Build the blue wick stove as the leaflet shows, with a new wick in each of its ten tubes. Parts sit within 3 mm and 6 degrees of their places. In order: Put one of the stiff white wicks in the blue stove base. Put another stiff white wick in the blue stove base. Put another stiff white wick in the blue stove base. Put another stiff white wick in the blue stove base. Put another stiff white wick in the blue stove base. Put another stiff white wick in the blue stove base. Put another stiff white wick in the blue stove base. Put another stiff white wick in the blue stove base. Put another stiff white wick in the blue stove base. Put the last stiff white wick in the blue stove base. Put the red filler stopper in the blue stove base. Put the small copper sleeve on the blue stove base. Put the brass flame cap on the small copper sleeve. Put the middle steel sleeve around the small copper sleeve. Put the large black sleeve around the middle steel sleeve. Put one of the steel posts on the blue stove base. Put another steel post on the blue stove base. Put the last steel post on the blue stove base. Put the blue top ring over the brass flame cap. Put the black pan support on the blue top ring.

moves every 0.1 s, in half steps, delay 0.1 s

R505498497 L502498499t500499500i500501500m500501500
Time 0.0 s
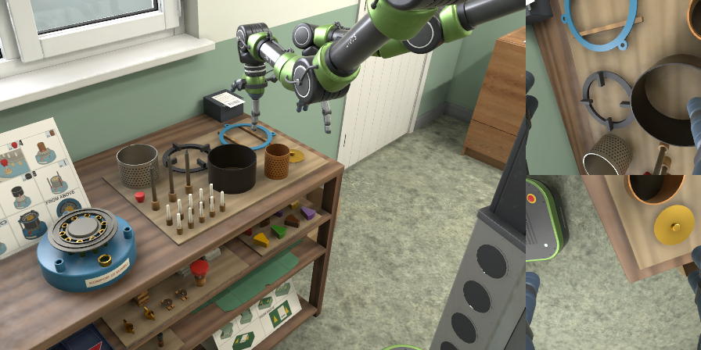C535 R546665572500600500456500590126t500425646i512574647m488574647e603585536 L493664584479588543539548421126t500575645i512426647m488426647e537601496

R511508497501500502500 L500504490500504502500t500491500i500509500m500509500
R520524495505500503500 L494512476498510501500t500488500i500512500m500512500
R539550491509498506500 L487524453495520503500t500489500i500511500m500511500
R558570483512496511500 L482536432493528504500t500489500i500511500m500511500
R578582476515496514500 L480544415492536506500t500489500i500511500m500511500
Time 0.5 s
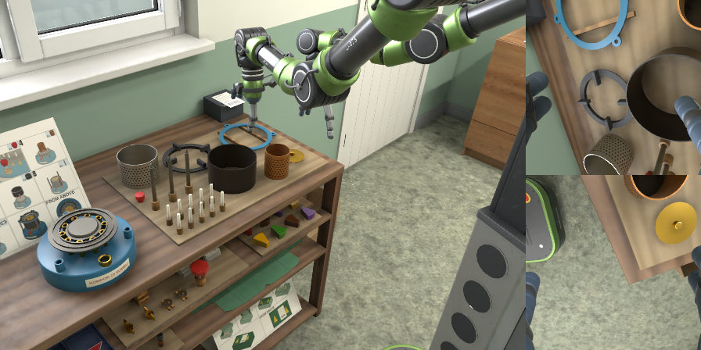C535 R549671572498600503456496590126t500425646i512574647m488574647e606590534 L492667579481588543532547418107t500563646i512439647m488439647e537603494

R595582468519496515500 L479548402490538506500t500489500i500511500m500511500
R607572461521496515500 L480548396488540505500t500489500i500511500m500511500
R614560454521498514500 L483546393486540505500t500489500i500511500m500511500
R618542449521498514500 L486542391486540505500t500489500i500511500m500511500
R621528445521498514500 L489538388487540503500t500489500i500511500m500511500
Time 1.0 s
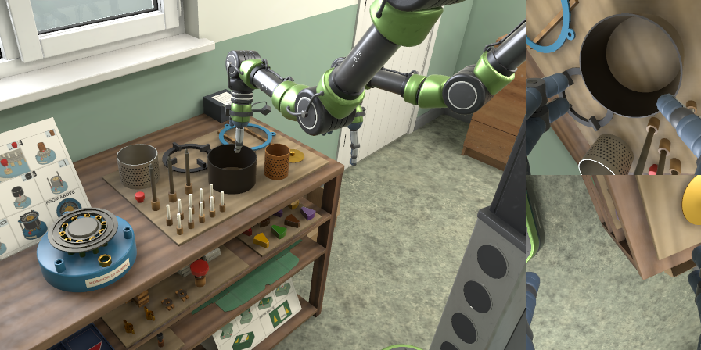C535 R572687564486597518455478586126t500425646i512574647m488574647e636618512 L487678557491591540503540408070t500544646i512457647m488457647e539613478

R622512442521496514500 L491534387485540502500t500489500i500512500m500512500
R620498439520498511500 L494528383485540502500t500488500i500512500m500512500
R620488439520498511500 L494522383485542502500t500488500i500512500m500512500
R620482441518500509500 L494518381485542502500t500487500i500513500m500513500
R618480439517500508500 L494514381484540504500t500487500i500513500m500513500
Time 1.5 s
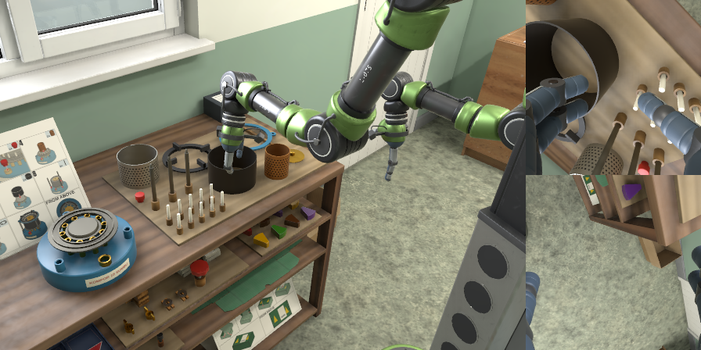C535 R594688554477593530456463582126t500425646i512574647m488574647e658626493 L486684535500595532477532408039t500529646i512472647m488472647e543619466

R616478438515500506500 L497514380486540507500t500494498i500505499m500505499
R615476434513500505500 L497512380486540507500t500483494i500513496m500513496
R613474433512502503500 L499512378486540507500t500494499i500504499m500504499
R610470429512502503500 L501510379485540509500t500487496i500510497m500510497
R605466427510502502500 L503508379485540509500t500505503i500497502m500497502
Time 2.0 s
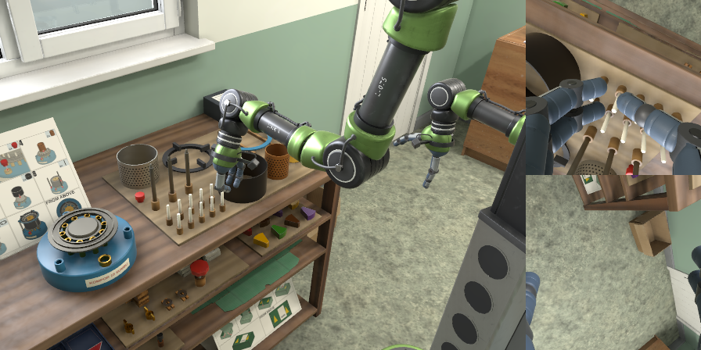C535 R619683541473588539458453578126t500425646i512574647m488574647e679623468 L485687509505597522450521416009t500512643i512486645m488486645e551624452

R601462424510502500500 L505506380484538508500t500507503
R598456421510502500500 L507502380481538510500
R592452420508502500500 L510500385479536509500t500504501
R583448422508502500500 L512496392479536509500
R566450432506500500500 L512494408482530508500
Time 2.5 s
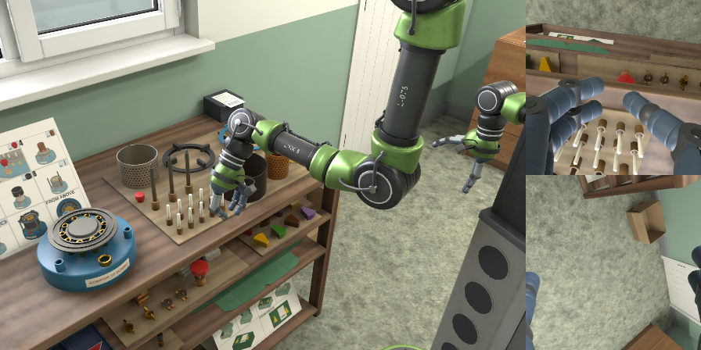C535 R640674525473585545459447575126t500425646i512574647m488574647e692610443 L487688484503600508427508432017t500517646i512484647m488484647e564626439

R550458447504500499500 L510494428486524507500
R531472466 L507496454491514504500
R516486483
hold
L500500500
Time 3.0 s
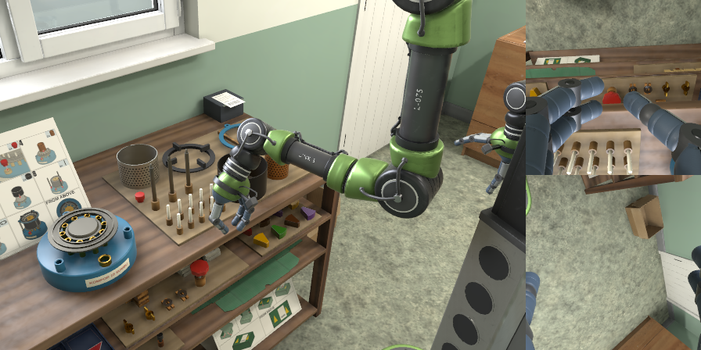C535 R648667516473584547459446573126t500425646i512574647m488574647e694598427 L488687471500600500419500442017t500518646i512483647m488483647e573625433

hold
hold
B501501500
B508504500
B520510499
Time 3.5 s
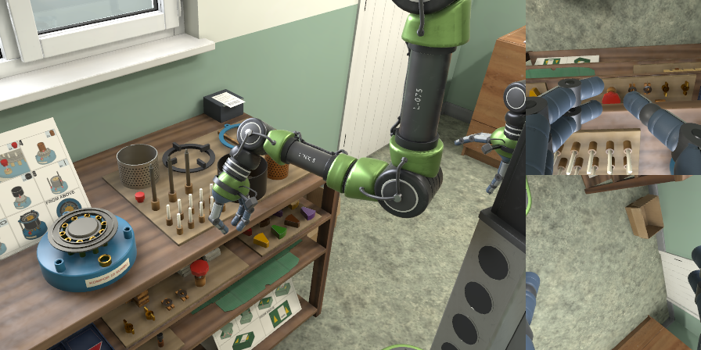C535 R648667516473584547459446573126t500425646i512574647m488574647e694597426 L488687471500600500419500442017t500518646i512483647m488483647e573625433

B534517499
R489502510500500498500 L490506508498500500500 B544523498
L487506509 B551526498
B552527498
B550525499
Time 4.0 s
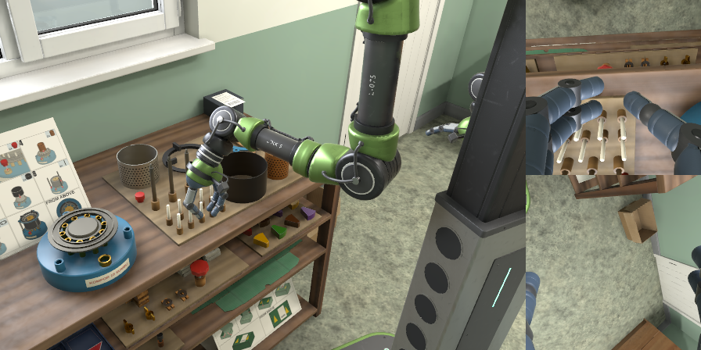C535 R629667531474584548460445573126t500425646i512574647m488574647e678598440 L469687487500600500418500442017t500518646i512483647m488483647e556625446

R506498493 B543521499
B532516499
B519510499
hold
hold
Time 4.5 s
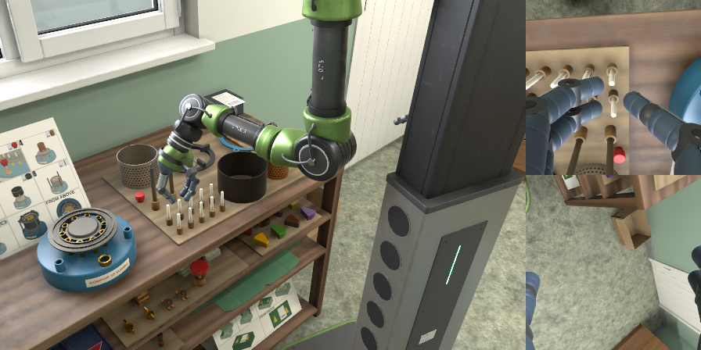C535 R613667543474584548460446574126t500425646i512574647m488574647e660597452 L453687500500600499418500443017t500518646i512483647m488483647e538625459

hold
hold
hold
hold
hold
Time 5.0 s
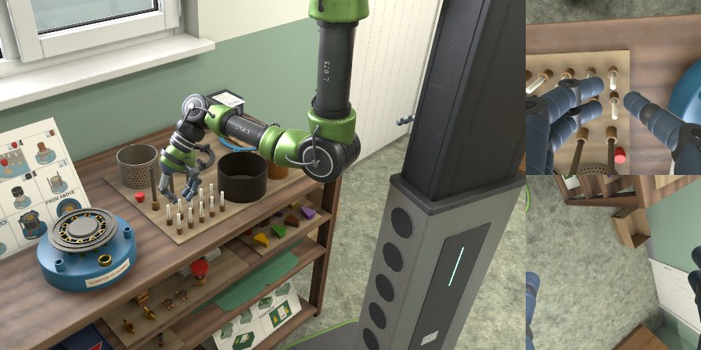C535 R615667542474584548460445573126t500425646i512574647m488574647e660597453 L454687499500600500418500443017t500518646i512483647m488483647e538625459

hold
hold
hold
hold
hold
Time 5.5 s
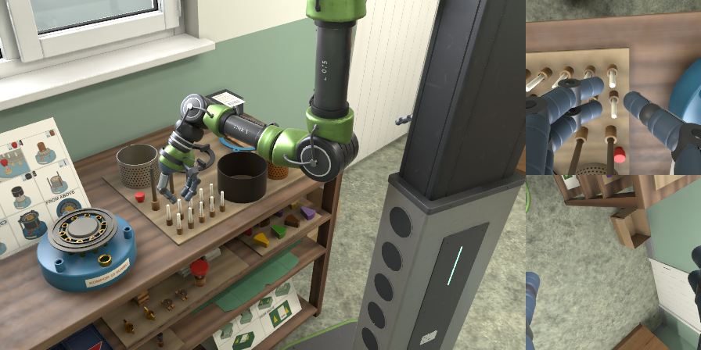C535 R614667542474584548460445573126t500425646i512574647m488574647e660597453 L454687499500600500418500443017t500518646i512483647m488483647e538625460

hold
L499486506500500498500
L497478514499500496500
L487504519500500492500
L480546522501500488500
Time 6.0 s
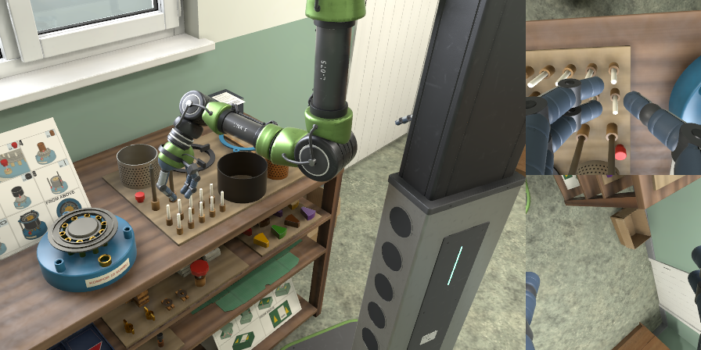C535 R614667542474584548460445573126t500425646i512574647m488574647e660597453 L453685500501600500418501443017t500518646i512483647m488483647e537625460

L479582517501500486500
L484592513501500488500
L492580506500500490500
L498562501
L500534498
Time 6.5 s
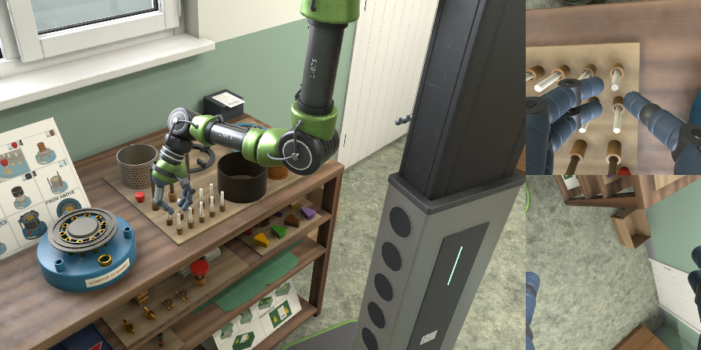C535 R614667542474584548460445573126t500425646i512574647m488574647e660597453 L450700504510599500419508443017t500518646i512483647m488483647e529626466

L502516499
hold
hold
hold
L500502500t500495500i500505500m500505500
L500504500
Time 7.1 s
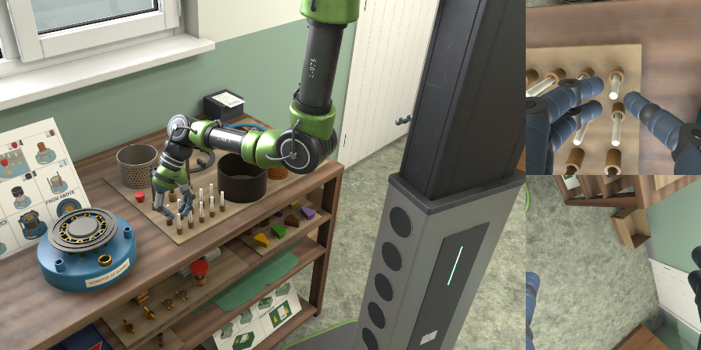C535 R614667542474584548460445573126t500425646i512574647m488574647e660597453 L450704503511599500419509443017t500517646i512483647m488483647e528626467

Lt500495500i500505500m500505500
Lt500495500i500506500m500506500
Lt500495500i500505500m500505500
L502496500t500495500i500506500m500506500
L502480500t500499499i500502499m500501499
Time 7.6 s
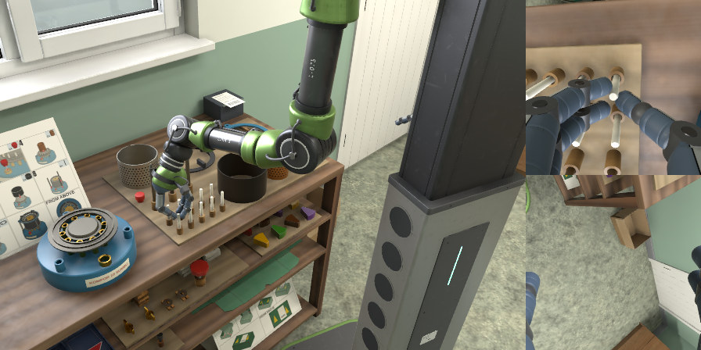C535 R614667542474584548460445573126t500425646i512574647m488574647e660597453 L450704503511599500419509443002t500510646i512490647m488491647e528626467

L499460498t500496498i500504498m500502499
L482442491500498500500t500493496i500506496m500504497
L461432482500496500500t500492496i500507497m500505498
L437422472500494500500
L420416464500492500500t500494498i500509497
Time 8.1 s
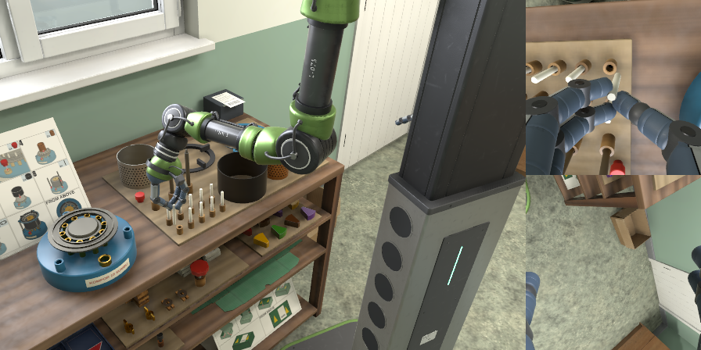C535 R614667542474584548460445573126t500425646i512574647m488574647e660597453 L446695502510599501419509441000t500508644i512491647m488496645e528626467

L408414455
L404418447
L402430437498502501500
L401446426498506501500
L399468417498508501500
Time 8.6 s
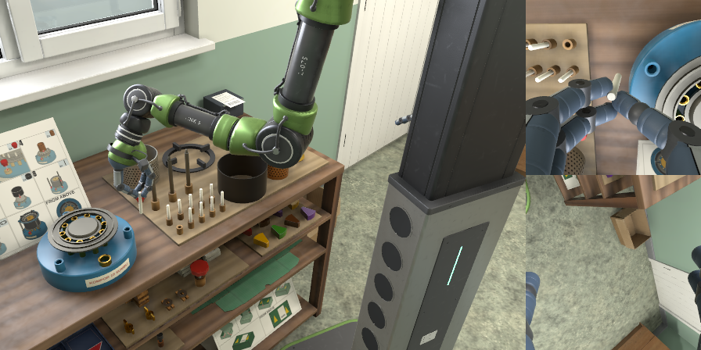C535 R614667542474584548460445573126t500425646i512574647m488574647e660597453 L427678491510599501421509440000t500508645i512491647m488497645e517625471

L398486415
L399500417
L404508423500502502500
L425514438
L449514456
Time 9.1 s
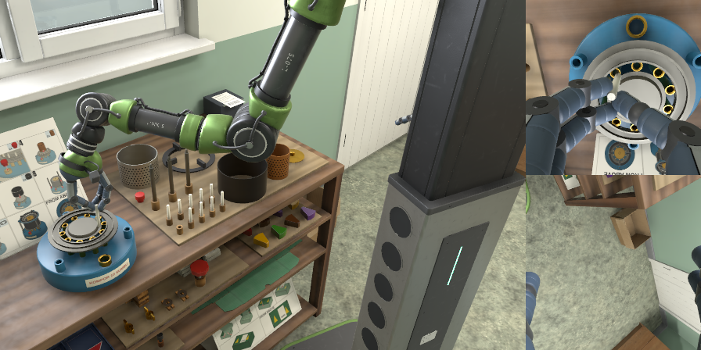C535 R614667542474584548460445573126t500425646i512574647m488574647e660597453 L405677474510599500419508442000t500508645i512491647m488497645e501621471

L473510475
hold
hold
hold
hold
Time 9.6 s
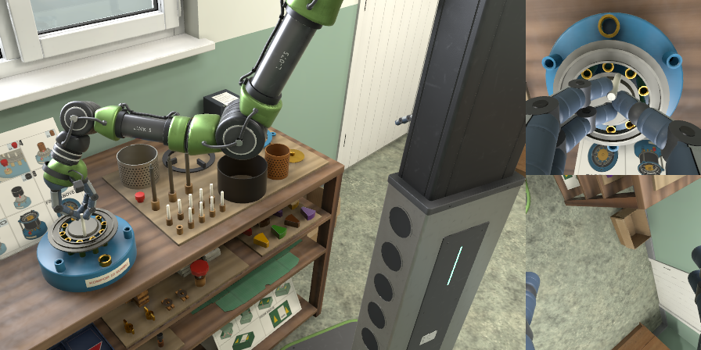C535 R614667542474584548460445573126t500425646i512574647m488574647e660597453 L400678469510600500419508442000t500508645i512491647m488497645e495619470

hold
Li500510496m500502499
L503498503
L503496503
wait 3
L504498499
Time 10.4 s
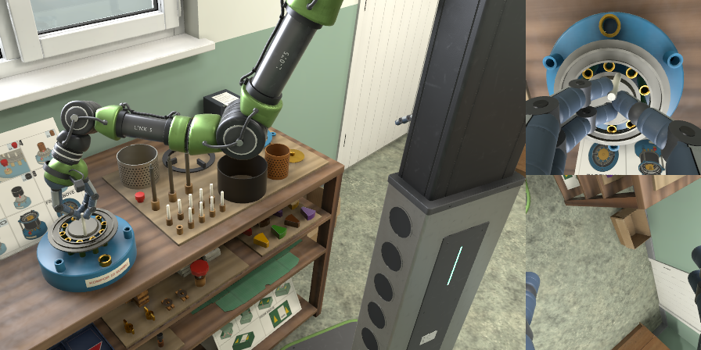C535 R614667542474584548460445573126t500425646i512574647m488574647e660597453 L400678470510600500419508442000t500508645i512491647m488497644e495619470

L508498500
L512500501
L514500501
L516500500
L516500500
L518500500
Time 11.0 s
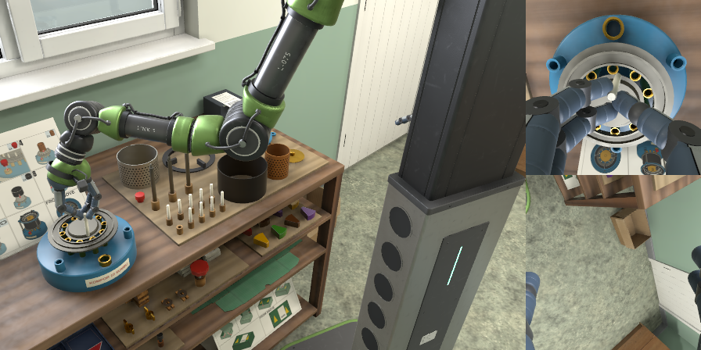C535 R614667542474584548460445573126t500425646i512574647m488574647e660597453 L403678470510600500419508442000t500508645i512491647m488497644e498620470

L514498501
hold
L504502501
L502506500
L502510500
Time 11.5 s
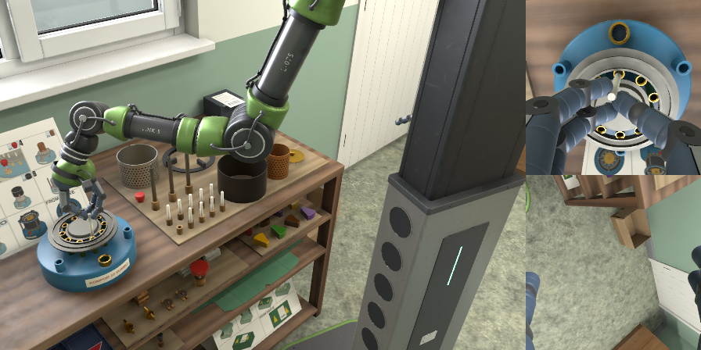C535 R614667542474584548460445573126t500425646i512574647m488574647e660597453 L404679470510600500419508442000t500508645i512491647m488497644e499621469

L502512500
L502514500
L502514500
L500512500
L500512500
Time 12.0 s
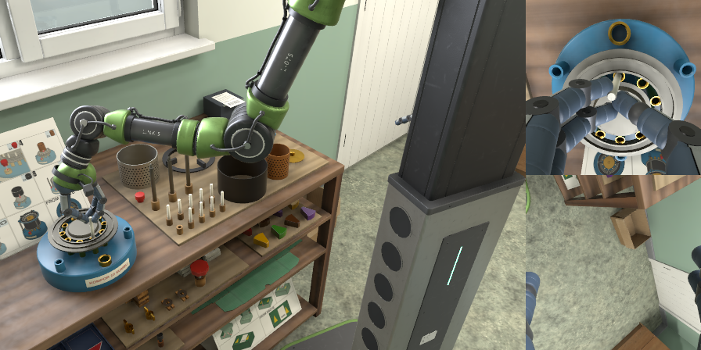C535 R614667542474584548460445573126t500425646i512574647m488574647e660597453 L405681470510600500419508442000t500508645i512491647m488497644e499621470

L500512500
L500512500t500495498i500511495
L498512500
L498512500
L498512500
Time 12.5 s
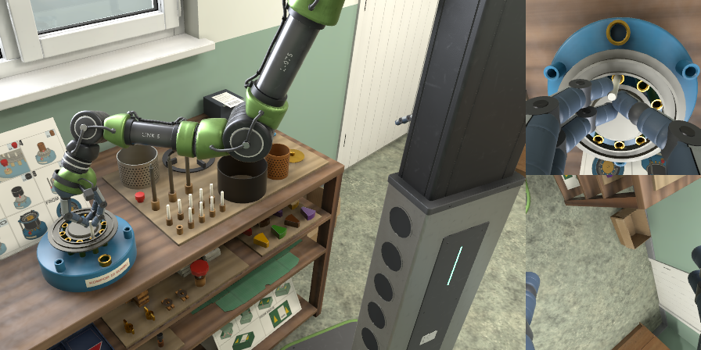C535 R614667542474584548460445573126t500425646i512574647m488574647e660597453 L404684470510600500419508442000t500508645i512491647m488497644e498621470

L500514500
L502514500
L502514500
L502512500
L502512500
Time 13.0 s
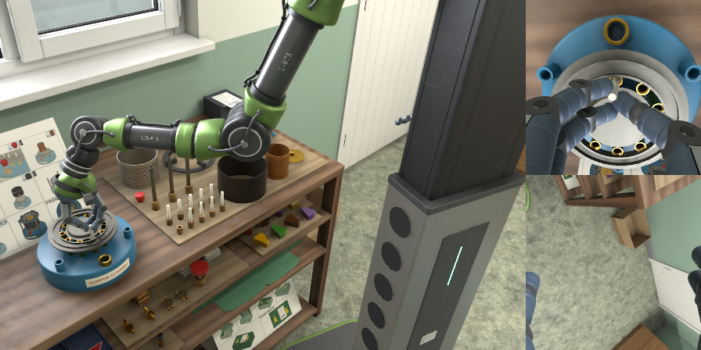C535 R614667542474584548460445573126t500425646i512574647m488574647e660597453 L404688470510600500419508442000t500508645i512491647m488497644e498620470

L502512500
L502514500
L502514500
L502512500
hold
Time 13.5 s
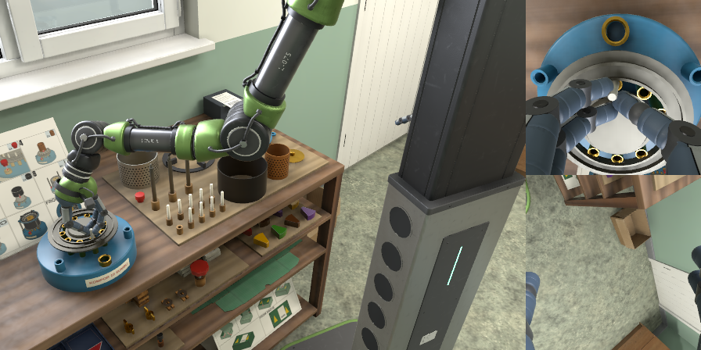C535 R614667542474584548460445573126t500425646i512574647m488574647e660597453 L404691470510600500419508442000t500508645i512491647m488497644e497620470

hold
hold
Lt500496498i500509496
L502496500t500498500i500504499m500501500
Lt500501500i500499500m500499500
L502494500t500502500i500498500m500498500
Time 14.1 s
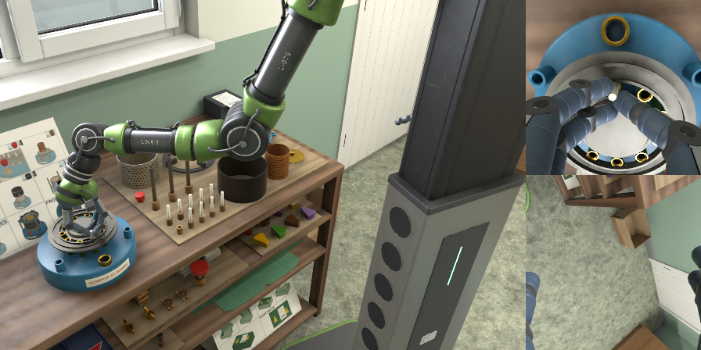C535 R614667542474584548460445573126t500425646i512574647m488574647e660597453 L404692470510600500419508442000t500509645i512491647m488497644e497620470

L502482500t500503499i500497499m500496500
L506468501t500504499i500496499m500495500
L521462514t500507500i500494500m500491501
L540466530m500491502
L563472553m500492502
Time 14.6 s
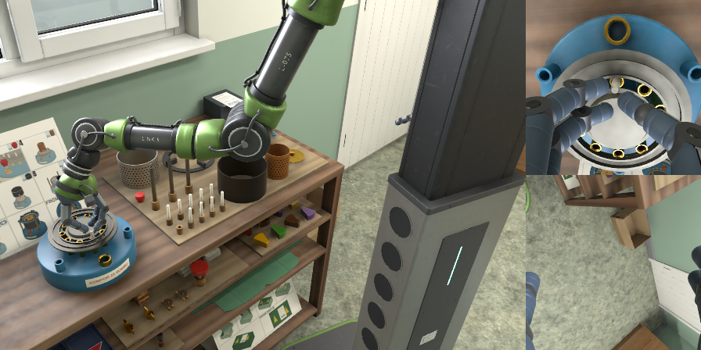C535 R614667542474584548460445573126t500425646i512574647m488574647e660597453 L404688471510600500419508442008t500514645i512486646m488492645e498621470

L584480570i500499500
L597494582500502498500
L602508585500504498500
L605524584m500499500
L606534580500504498500
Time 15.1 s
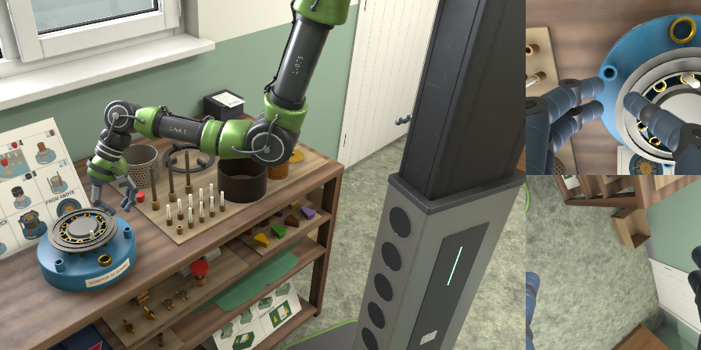C535 R614667542474584548460445573126t500425646i512574647m488574647e660597453 L421685485510600499418508443017t500517645i512484647m488485646e512624471

L609540576
L610544573
L609546568502498500500
L606546563502496500500
L592542554
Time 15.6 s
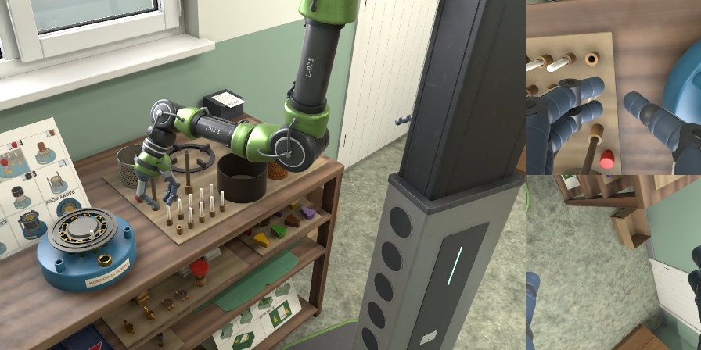C535 R614667542474584548460445573126t500425646i512574647m488574647e660597453 L445694503510600499417508444017t500517645i512484647m488484646e528626467

L574538541
L545538526500498498500
L522538512
L507528504
hold
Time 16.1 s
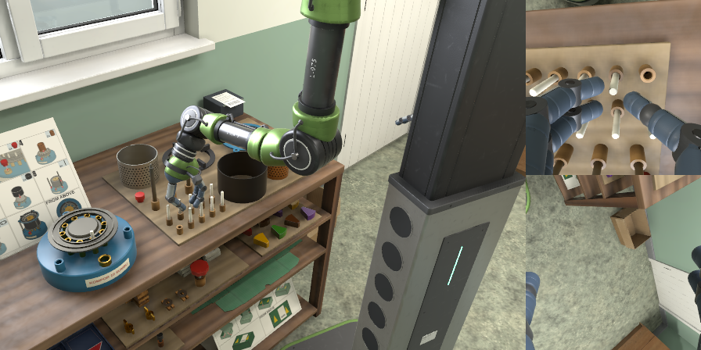C535 R614667542474584548460445573126t500425646i512574647m488574647e660597453 L457702510510599499418508443017t500517645i512484647m488484646e530626465

hold
hold
hold
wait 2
L499500498
hold
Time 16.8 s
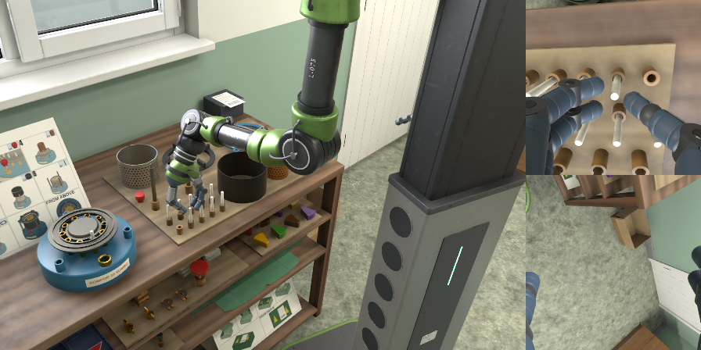C535 R614667542474584548460445573126t500425646i512574647m488574647e660597453 L457704510511599500419508443017t500517645i512484647m488484646e529626466

hold
hold
L500502500t500497500i500504500m500504500
L500504502t500496500i500505500
Lt500496500i500505500m500505500
L500502500t500496500i500505500m500505500
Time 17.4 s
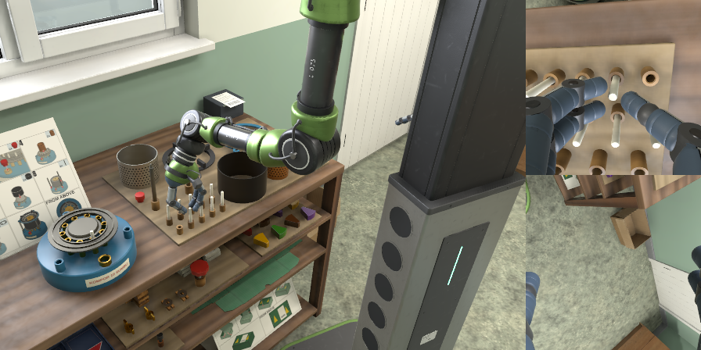C535 R614667542474584548460445573126t500425646i512574647m488574647e660597453 L457704510511599500419508443011t500515645i512487647m488487646e529626466

Lt500496500i500505500m500505500
L500496498t500496500i500505500m500505500
L502480500t500496500i500505500m500505500
L500462500500498500500t500499500i500502499m500501500
L491450496500492500500t500497498i500504498m500502499
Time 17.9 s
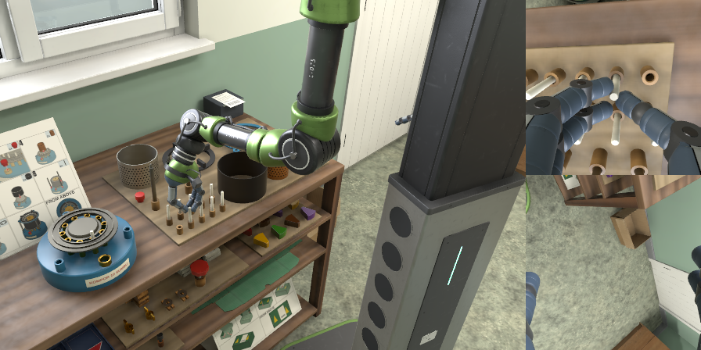C535 R614667542474584548460445573126t500425646i512574647m488574647e660597453 L457703510511599500419508443001t500510646i512492648m488494647e529626466

L476444488500482500500t500494497i500506497m500503498
L454434476500470500500t500492497i500507497m500504498
L434422467500462500500t500493497i500508497m500504498
L419418461500458500500
L409418459500456500500i500509496
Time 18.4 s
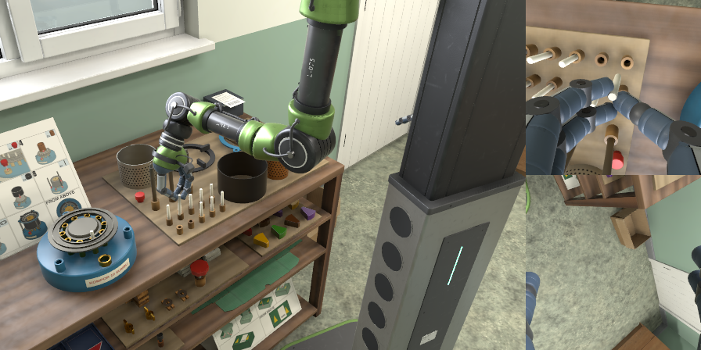C535 R614667542474584548460445573126t500425646i512574647m488574647e660597453 L447687505510599502432509427000t500508644i512491647m488497644e525626469

L401426457500456500500
L394436455500456500500t500495498
L387448456500456500500
L384458455498456500500
L383468450498456500500
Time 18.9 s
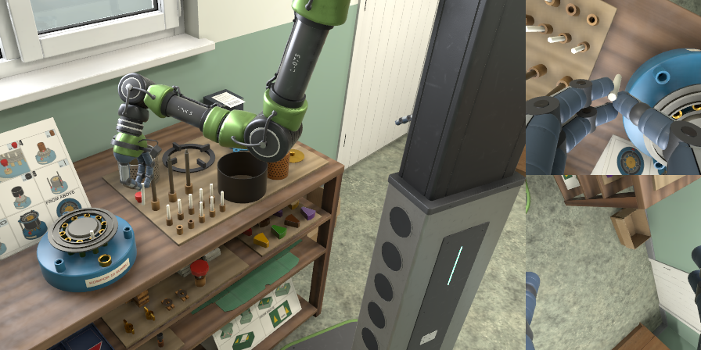C535 R614667542474584548460445573126t500425646i512574647m488574647e660597453 L427675497509599506456510411000t500508644i512492647m488497644e511624474

L384476444498456501500
L393486434500456502500
L406496423500456502500
L426510407500456500500
L445520398500456500500
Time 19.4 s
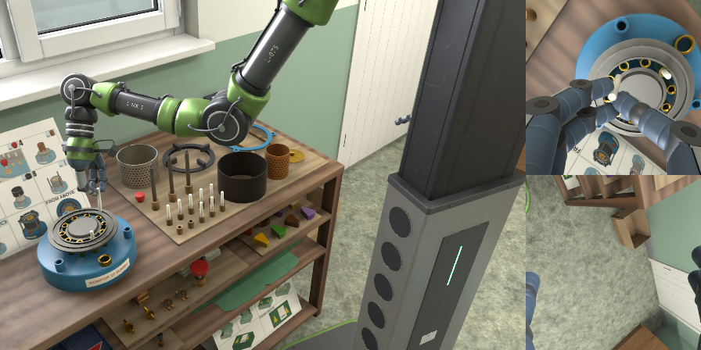C535 R614667542474584548460445573126t500425646i512574647m488574647e660597453 L404672483507599508487509401000t500508644i512492647m488497644e488616476

L463524402500456502500
L475524420500460502500
L486520447500468502500
L495516472498478501500
L499508489498488501500
